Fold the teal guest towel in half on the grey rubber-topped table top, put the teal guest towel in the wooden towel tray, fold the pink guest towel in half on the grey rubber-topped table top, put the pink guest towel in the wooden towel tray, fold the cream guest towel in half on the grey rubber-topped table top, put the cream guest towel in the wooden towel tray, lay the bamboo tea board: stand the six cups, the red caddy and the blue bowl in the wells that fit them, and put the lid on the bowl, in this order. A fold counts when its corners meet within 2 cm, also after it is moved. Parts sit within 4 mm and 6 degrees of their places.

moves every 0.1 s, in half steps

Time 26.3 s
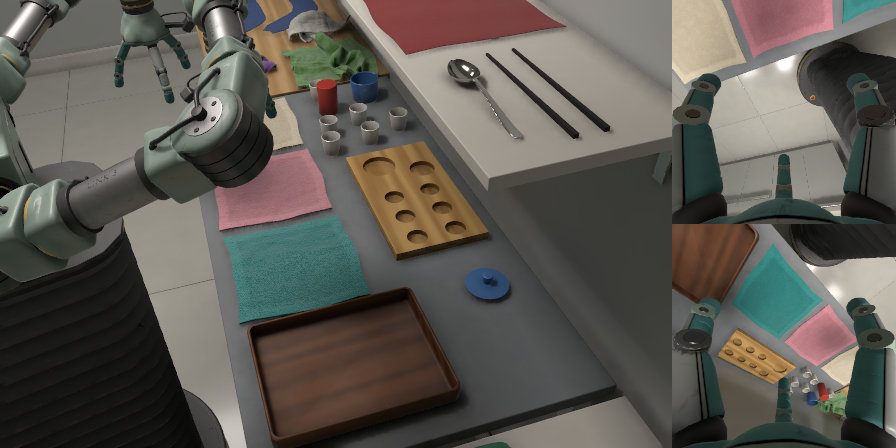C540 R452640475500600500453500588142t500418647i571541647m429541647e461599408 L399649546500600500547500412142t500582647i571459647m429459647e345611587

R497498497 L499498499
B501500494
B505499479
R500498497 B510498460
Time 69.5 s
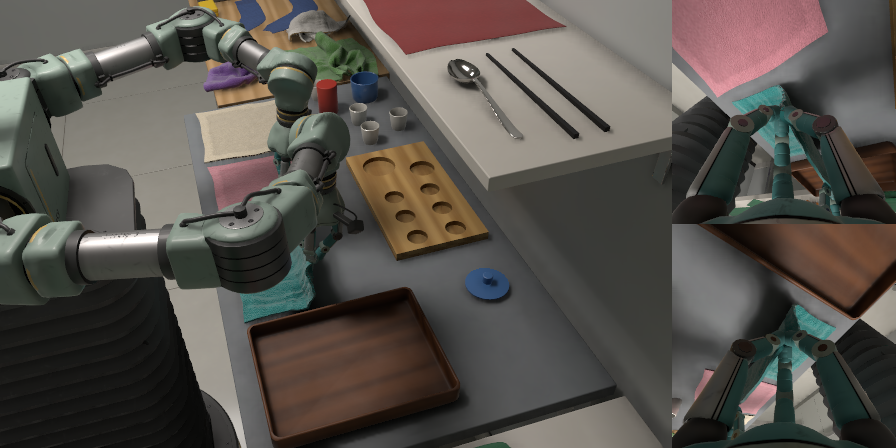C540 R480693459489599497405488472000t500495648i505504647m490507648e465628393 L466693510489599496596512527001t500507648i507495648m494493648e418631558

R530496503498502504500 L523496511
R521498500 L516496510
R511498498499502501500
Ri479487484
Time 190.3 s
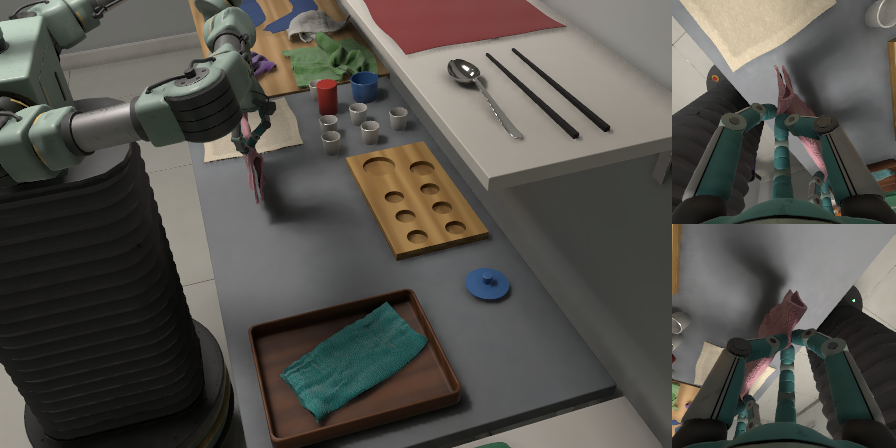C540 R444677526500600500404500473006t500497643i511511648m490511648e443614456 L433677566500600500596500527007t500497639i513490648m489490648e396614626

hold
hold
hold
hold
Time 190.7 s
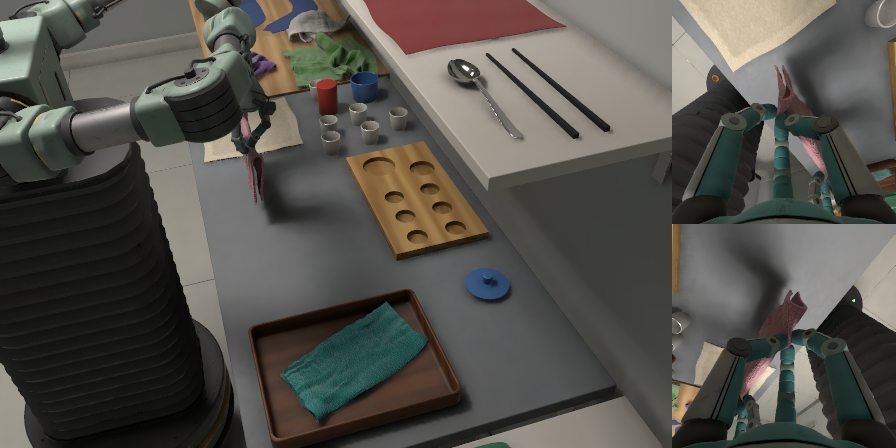C540 R444677526500600500404500473006t500497643i511511648m490511648e443614456 L433677566500600500596500527007t500497639i513490648m489490648e396614626

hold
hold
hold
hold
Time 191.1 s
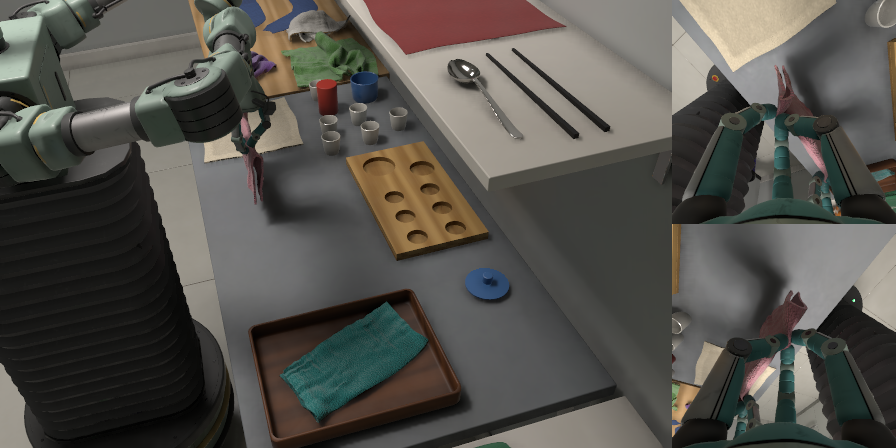C540 R444677526500600500404500473006t500497643i511511648m490511648e443614456 L433677566500600500596500527007t500497639i513490648m489490648e396614626

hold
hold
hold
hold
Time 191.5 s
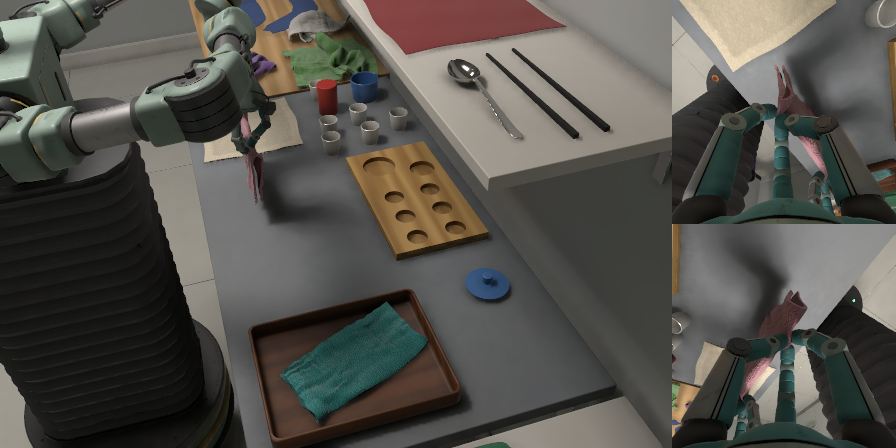C540 R444677526500600500404500473006t500497643i511511648m490511648e443614456 L433677566500600500596500527007t500497639i513490648m489490648e396614626

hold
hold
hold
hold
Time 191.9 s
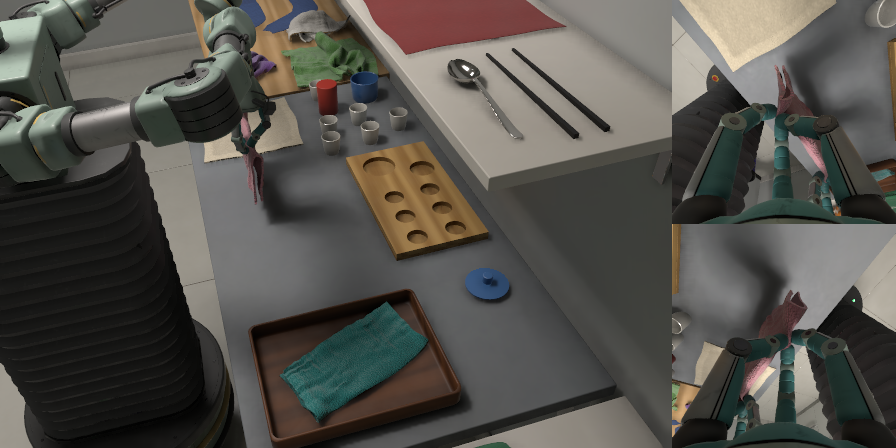C540 R444677526500600500404500473006t500497643i511511648m490511648e443614456 L433677566500600500596500527007t500497639i513490648m489490648e396614626

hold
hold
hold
B500499499
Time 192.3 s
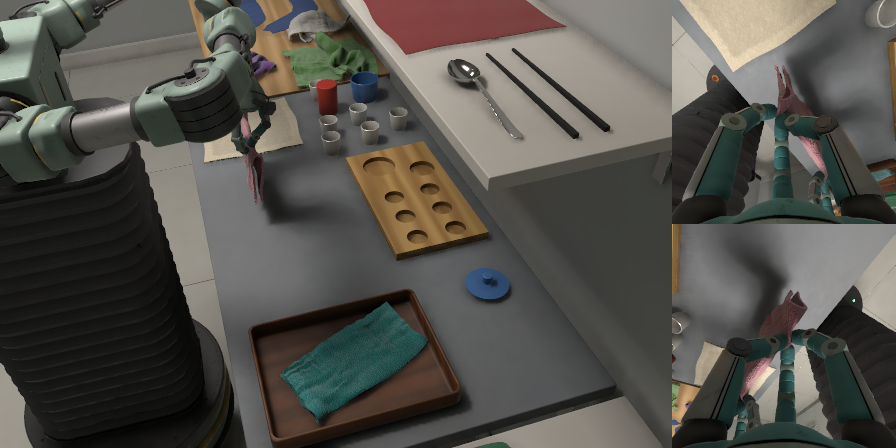C540 R444677526500600500404500473006t500497643i511511648m490511648e443614456 L433677566500600500596500527007t500497639i513490648m489490648e396614626

B502495493
B505487482
B508477468
B510468456
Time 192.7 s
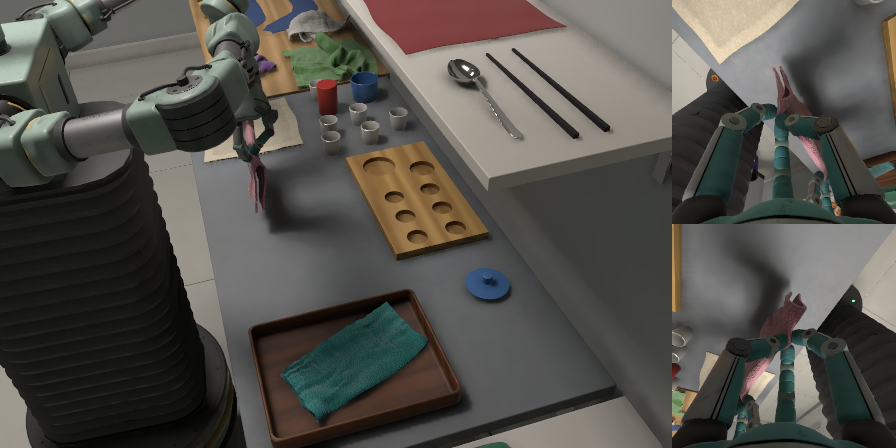C540 R448677515500600499402500479006t500497643i511511648m490511648e443614447 L439677555500600499598500521007t500497639i513490648m489490648e404614618

B512460445
B514453435
B515447428
B516443422
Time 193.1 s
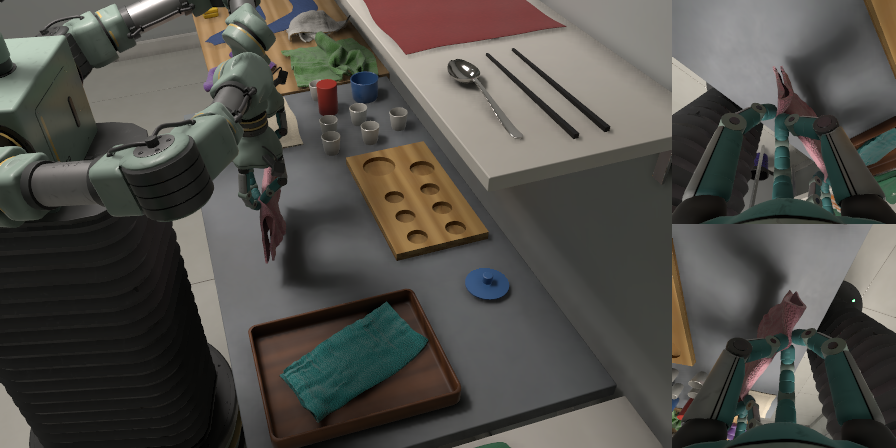C540 R456677475500600500400500498006t500497643i511511648m490511648e439614412 L455678516500600500600500502007t500497639i513490648m488490648e430614587

B517441419
B517440417
B516441419
B516443422
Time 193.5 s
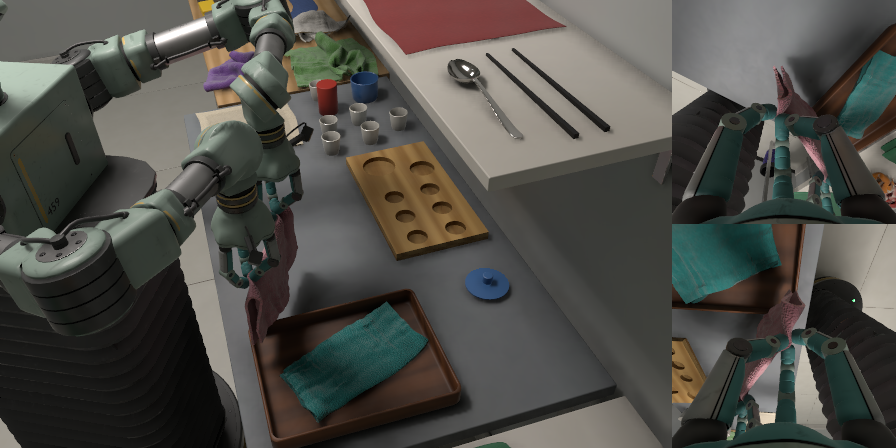C540 R456677425500600500402500521006t500498643i512511648m490512648e425614368 L464678465500600500598500479007t500497639i513490648m488490648e456614541

B515447427
B514453435
B512460444
B510468455
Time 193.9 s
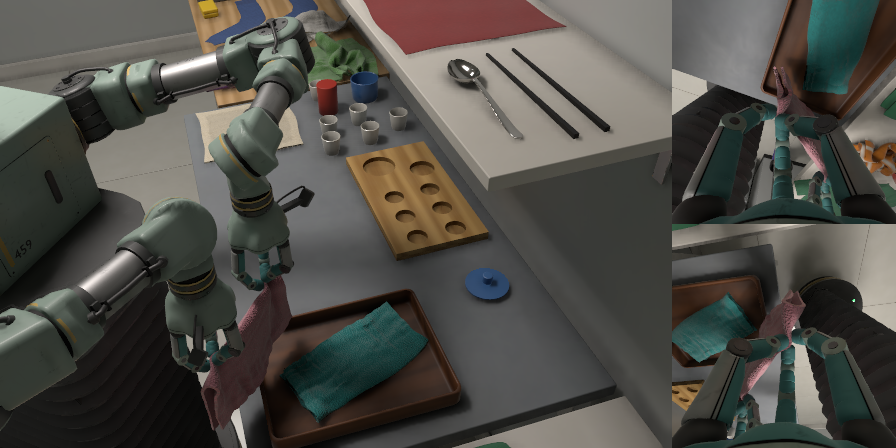C540 R447677387500600500407500538006t500498642i512510648m490512648e406614335 L462677425500600501593500462008t500497639i513490648m488490648e469614499

B508476467
B505486480
hold
hold
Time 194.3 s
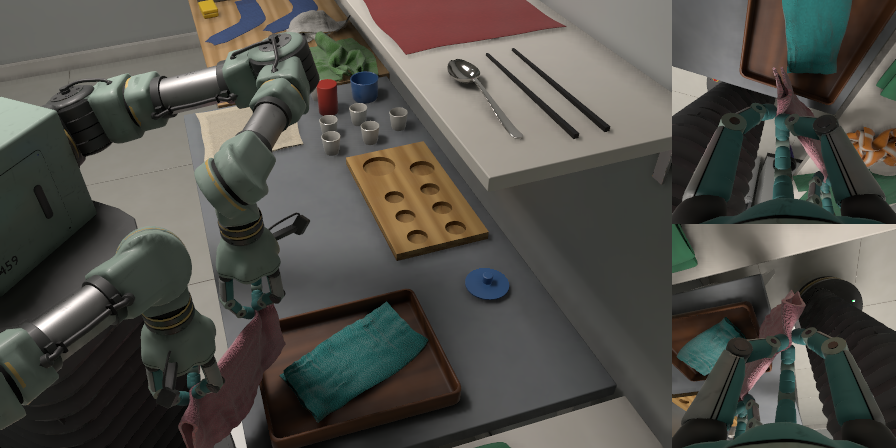C540 R443677377500600500409500542006t500498642i512510648m490512648e398614325 L460677414500600500590500457008t500497639i513490648m488491648e472614484

hold
hold
hold
hold
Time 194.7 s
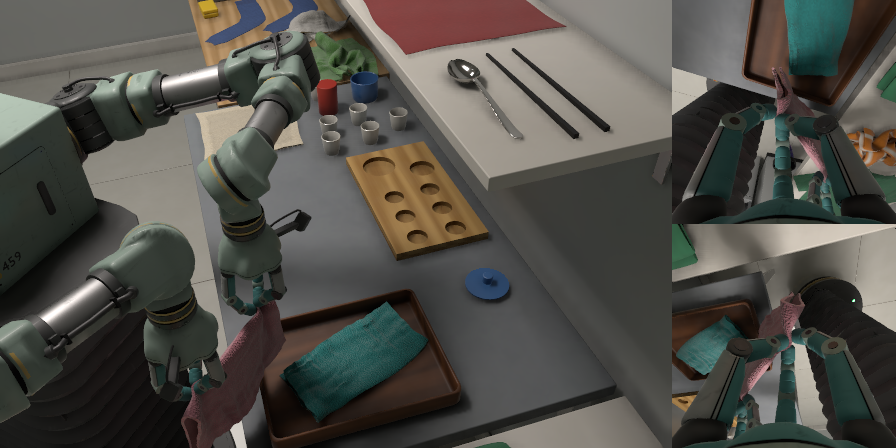C540 R444677378500600500409500542006t500498642i512510648m490512648e398614325 L461677415500600500591500458008t500497639i513490648m488491648e472614484

hold
hold
hold
hold
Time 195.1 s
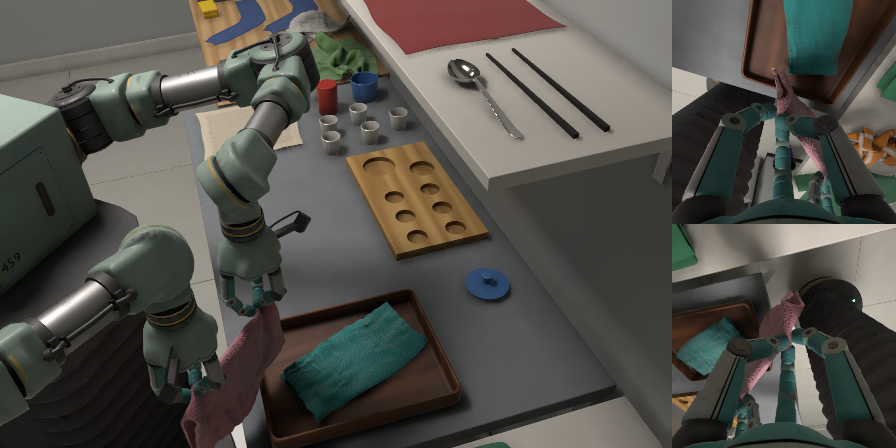C540 R444677378500600500409500542006t500498642i512510648m490512648e398614325 L461677415500600500591500458008t500497639i513490648m488491648e472614484

R503498503500506500500 L513498499500506500500
R508498506500514500500 L526498496500512497500
R516498510500520500500 L543498494500520497500
R523498511500524500500 L554496495502524496500
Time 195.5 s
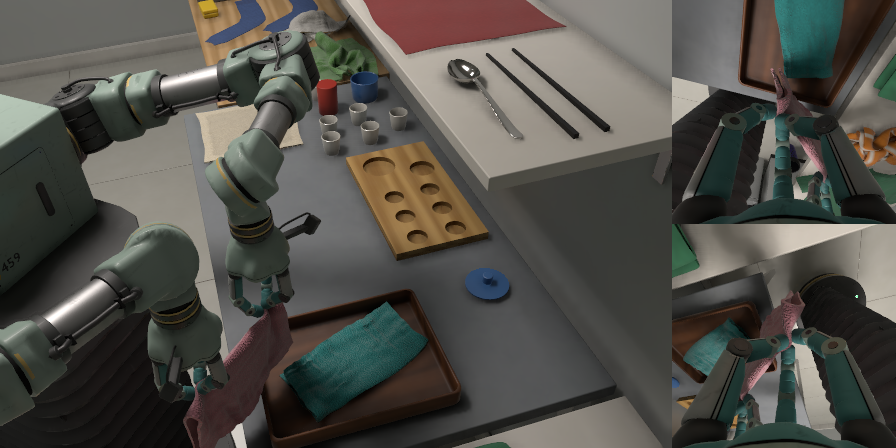C540 R445677378500600500412500548006t500498642i512510648m490512648e399614326 L465677414501600500588499452008t500497639i513490648m488491648e471614484

R529498515499528499500 L564496494502528496500
R533498516499532499500 L570496492503532495500
R536498519499534499500 L574498490502534493500
R540496521500536500500 L580498488502536493500
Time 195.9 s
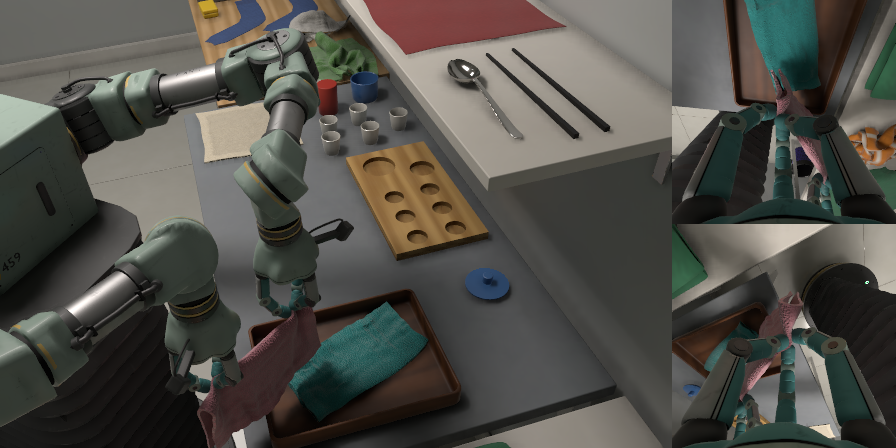C540 R451677381500600500422500562006t500498642i512510648m490512648e402615329 L476677413503600501578498438008t500497639i513490648m487491648e471612483

R544496523500538500500 L583498488503538495500
R547498526500540500500 L587496487503540495500
R549498526499540499500 L587496484505540493500
R548498527500540497500 L586496483505540493500
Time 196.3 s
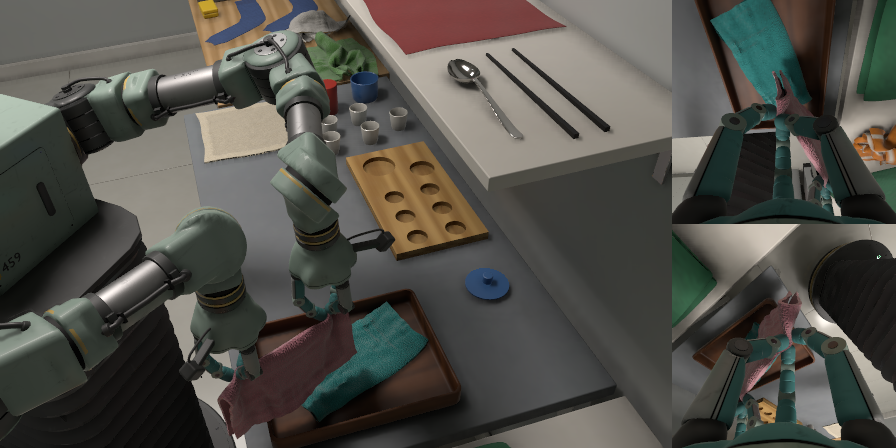C540 R459677384500600499437500577006t500498642i512510648m490512648e407616335 L490677410506600502564498423008t500496639i513490648m487491648e471612478

R548498527500540497500 L583496482505540493500
R548498527501540499500 L580496482505540493500
R548498527500538500500 L575498482505538493500
R548496527500534500500 L570498483505536493500
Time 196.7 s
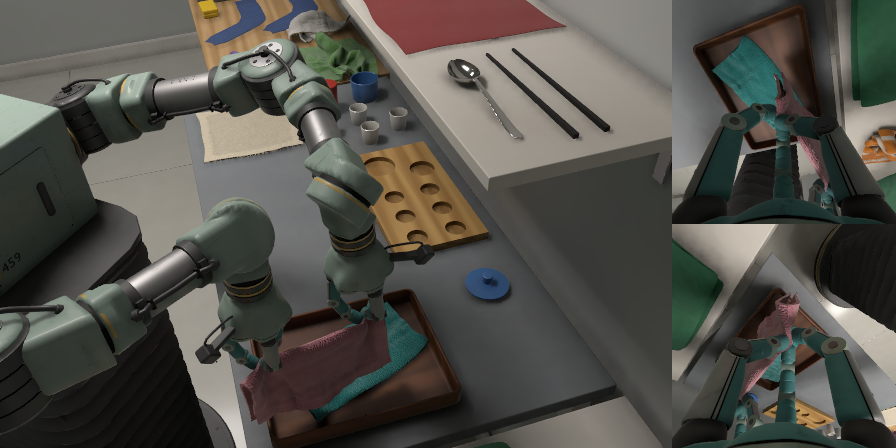C540 R467677388500600500454500589006t500498642i513510648m490512648e412617342 L503677407510599503546498411008t500496639i513489648m487491648e470612471

R544496525500532500500 L563498484505532493500
R540498524499530499500 L556496485503530495500
R533498519499526499500 L546496486504526496500
R527498516499520499500 L538496488504522496500
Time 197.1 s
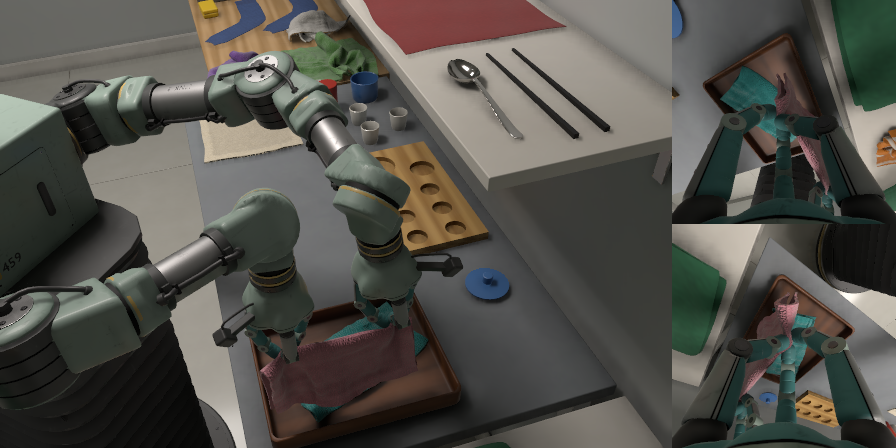C540 R473677392500600499469501595006t500499642i513510648m490512648e416618349 L512677405512599503531499405008t500496639i512489648m487492648e468613464

R518496511501514499500 L523496493
R508498506
hold
hold
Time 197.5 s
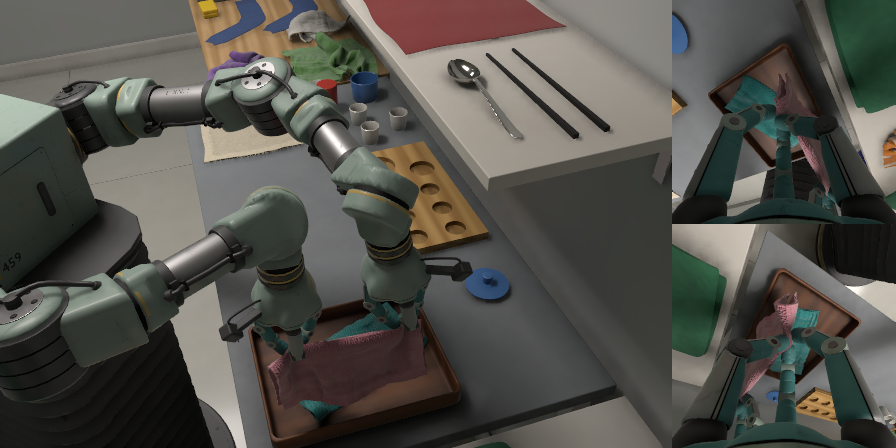C540 R475677393500600500473500596006t500499642i513510648m490512648e418618352 L515677404513599504527500404008t500496639i512489648m487492648e468614461

hold
hold
hold
L497498500
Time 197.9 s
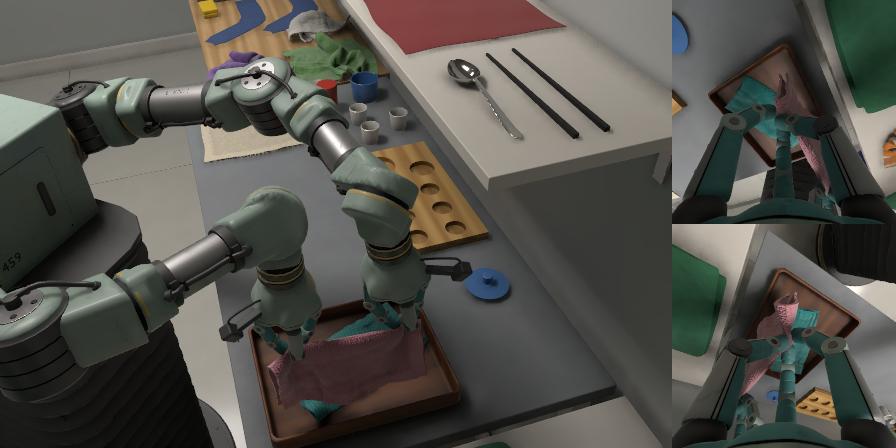C540 R475677393500600500473500596006t500499642i513510648m490512648e418618351 L515677404514599504527500404008t500496639i512489648m487492648e468614461

R496496498
L496498498
hold
hold
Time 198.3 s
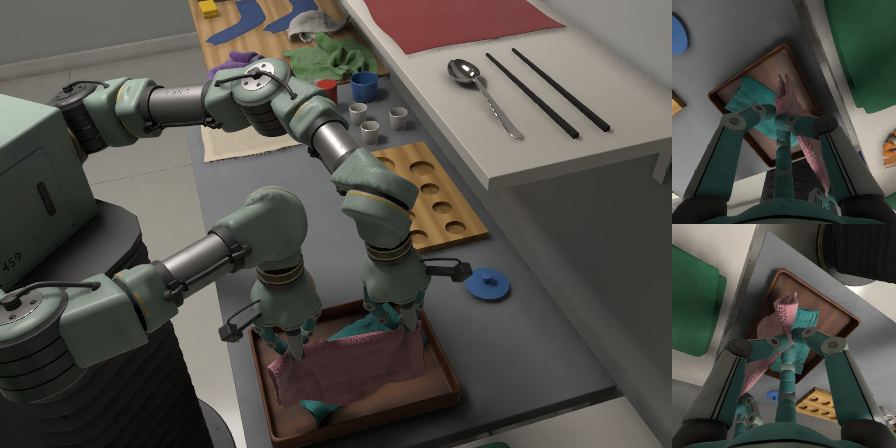C540 R475677393500600500473500596006t500499642i513510648m490512648e418618351 L515677403514599504527500404008t500496639i512489648m487492648e468614460

hold
hold
hold
hold
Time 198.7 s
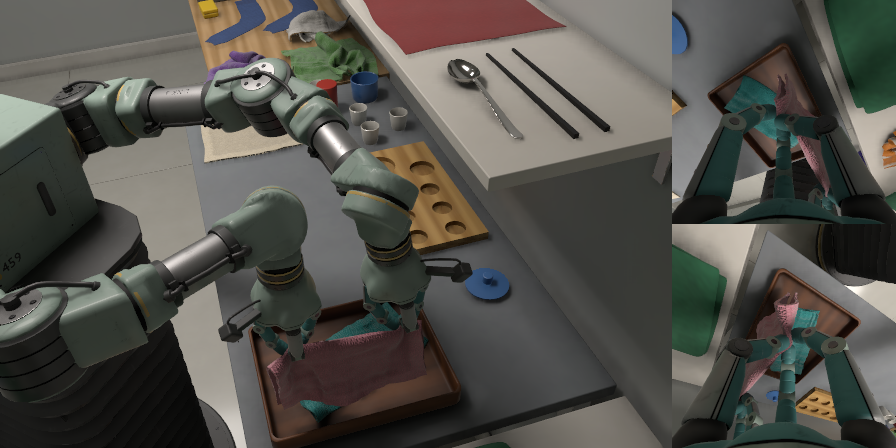C540 R475677393500600500473500596006t500499642i513510648m490512648e418618351 L515677403514599504527500404008t500496639i512489648m487492648e468614460

R499504501499500501500 L498504504
R500510503 L500510506
R501520507 L501518510
R499526511 L501524513499502501500
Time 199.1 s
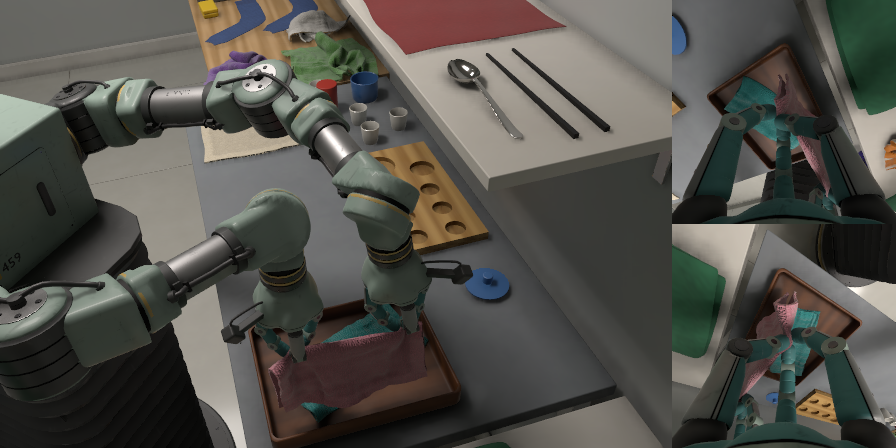C540 R476679393500600500473500596006t500499642i513510648m490512648e418619352 L515679404514599504527500404008t500496639i512489648m487492648e468615461

R498534515497500500500 L497532518497502500500
R493538519496500498500 L493538522494502500500
R490544528492500497500 L490544531492500499500
R485546537490500495500 L486548539490500501500
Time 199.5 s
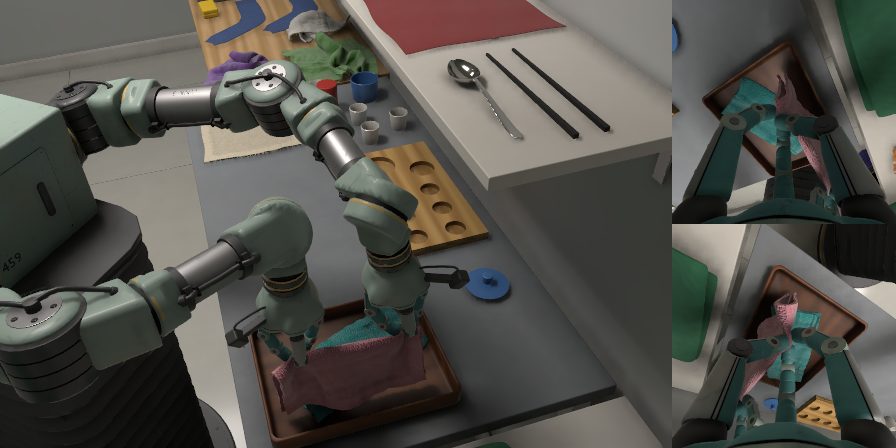C540 R475686396500600497473503596006t500499642i513510648m490512648e420622354 L515686407513599501526497404008t500496639i512489648m487492648e470618466

R483550547489500496500 L484550546487500503500
R481552551489500496500 L483552553484502506500
R480556555486500496500 L481554557481502506500
R478558560485500495500 L479556561480502507500
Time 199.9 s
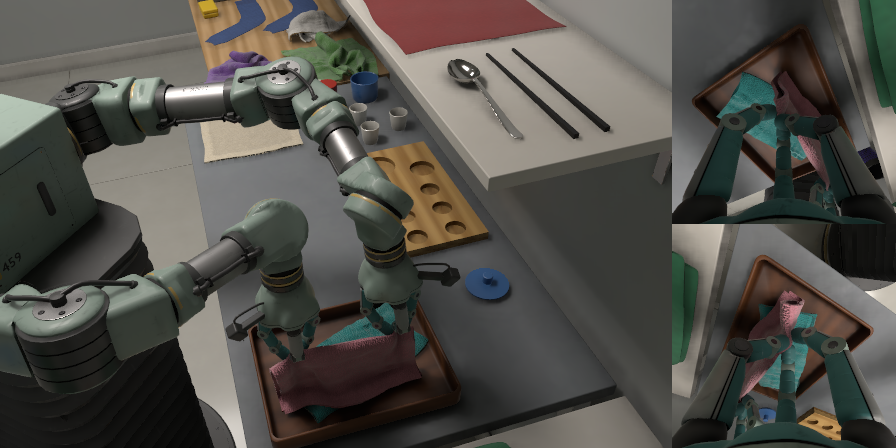C540 R473694404502600490473510596006t500499642i513510648m490512648e422627359 L513694415511599493526490404008t500496639i512489648m487492648e473623479

R478558562485500495500 L481558563480502507500
R478558562485500495500 L479558564483500507500
R478556560488500495500 L479558561484500506500
R478554557488500495500 L481554557486500505500
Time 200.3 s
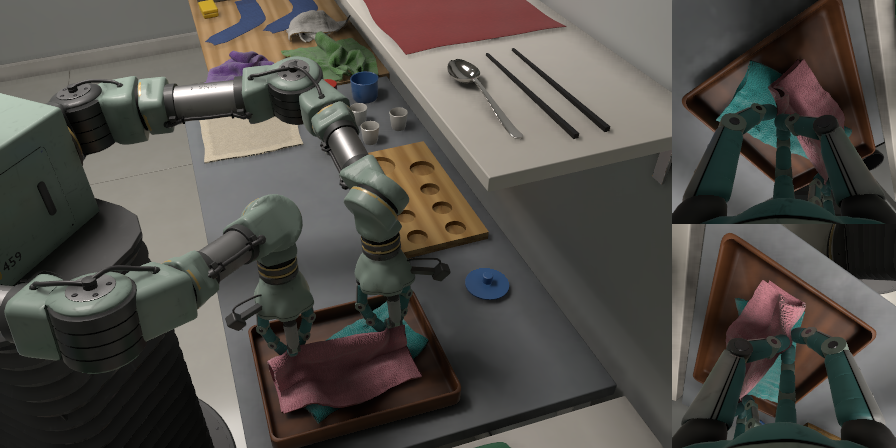C540 R470704414504598482473518595006t500499642i513510648m490512648e425631368 L510704425507598483526482405008t500496639i512489648m487492648e474631495

R481550551490500495500 L481548551489500502500
R483542544492500497500 L483542544490500501500
R485534535 L485532535
R488524526 L488524526
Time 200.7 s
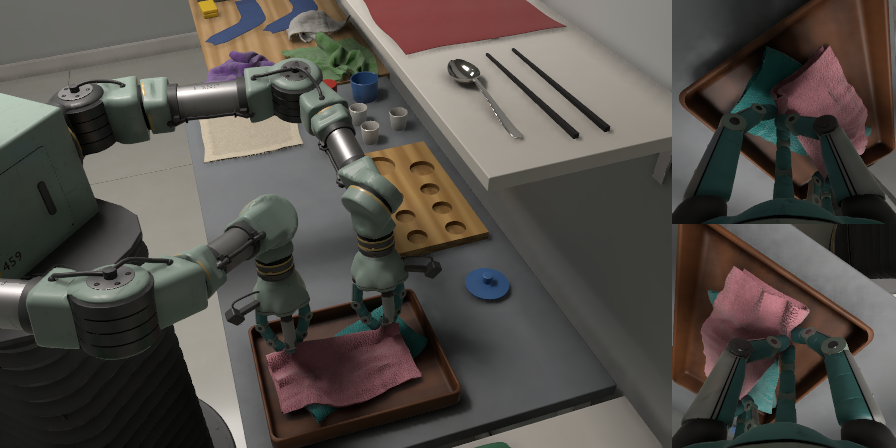C540 R468711421506597478474523594006t500499642i513510648m490512648e427636376 L508711432506597478526477406008t500496639i512489648m487492648e472636505

R492514515 L492514515
hold
hold
hold
